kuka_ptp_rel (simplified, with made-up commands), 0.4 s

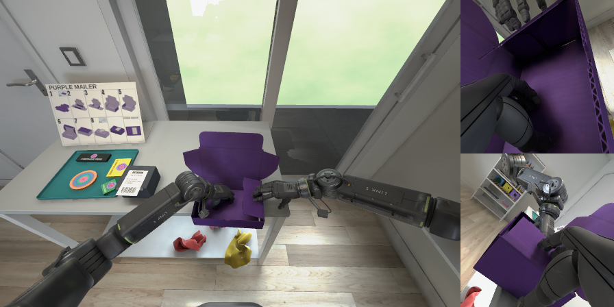R joints 61 60 -92 100 -35 36 87, 434 -132 871, 4 43 -90, 8 90 43, 81, tips 13 -11 103, 18 90 104, 3 95 105, -11 90 102, -24 88 86. L joints 29 27 -50 102 -133 64 169, 458 27 814, 0 1 -100, -48 88 1, 44, tips 12 -12 104, 17 -69 104, 3 -68 104, -11 -71 102, -23 -72 92. Torso joints 742. Base. Head 0 45. Camera 131 -1 1415, 71 0 -71, 0 -100 0

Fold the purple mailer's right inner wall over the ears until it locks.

R: PTP_REL {A1 3.70, A2 -1.70, A3 -4.65, A4 0.30, A5 -6.51, A6 -2.34, A7 6.61}
R: SET_middle({middle_x 0.1, middle_y -3.8, middle_z -0.3})
L: GRIP(47.1)
